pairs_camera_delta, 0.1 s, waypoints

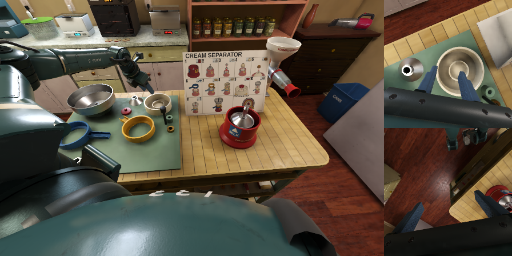R 362 55 171, 0 67 74, -86 -38 34, 110. L -221 -190 723, 22 36 91, 84 40 -37, 45. Base. Head 31 48. Camera 527, 0 -67 -74

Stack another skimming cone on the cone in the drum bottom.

R: position x=+0 y=+0 z=+0 | L: position x=-19 y=-4 z=+9 rotation rx=+1.0 ry=-3.4 rz=-4.0 | head pan=-0.1 tilt=+0.0
